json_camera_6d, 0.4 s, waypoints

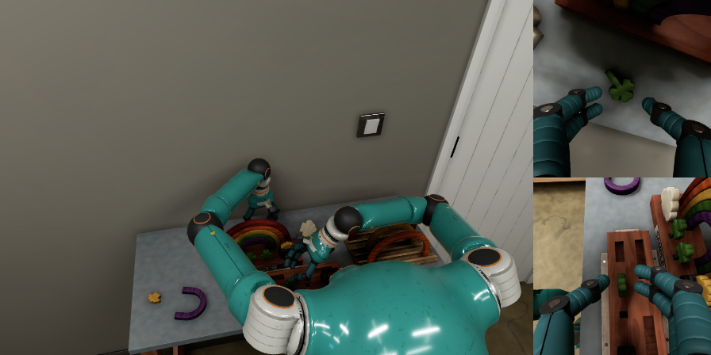R 76 270 1127, -59 68 45, -18 -65 74, 29, tips 0 -24 145, 12 23 147, -12 22 147. L -16 156 1363, 3 77 64, -89 32 -34, 49, tips 0 33 145, 12 -32 147, -12 -32 146. Base. Camera 1016, -1 -78 -63
{"right": {"position": [0.076, 0.270, 1.127], "rotation": [-0.791, -0.355, -0.498, -0.177, -0.647, 0.742], "gripper": 0.029, "thumb": [0.000, -0.024, 0.145], "index": [0.012, 0.023, 0.147], "middle": [-0.012, 0.022, 0.147]}, "left": {"position": [-0.016, 0.156, 1.363], "rotation": [0.464, 0.553, -0.692, -0.885, 0.318, -0.339], "gripper": 0.049, "thumb": [0.000, 0.033, 0.145], "index": [0.012, -0.032, 0.147], "middle": [-0.012, -0.032, 0.146]}, "base": [0.000, 0.000, 0.000]}

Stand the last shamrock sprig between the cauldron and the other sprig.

{"right": {"position": [0.076, 0.270, 1.127], "rotation": [-0.791, -0.355, -0.498, -0.177, -0.647, 0.742], "gripper": 0.030, "thumb": [0.000, -0.024, 0.145], "index": [0.012, 0.023, 0.147], "middle": [-0.012, 0.023, 0.146]}, "left": {"position": [-0.016, 0.179, 1.382], "rotation": [0.487, 0.545, -0.683, -0.873, 0.338, -0.353], "gripper": 0.037, "thumb": [0.000, 0.027, 0.145], "index": [0.012, -0.025, 0.147], "middle": [-0.012, -0.026, 0.146]}, "base": [0.000, 0.000, 0.000]}
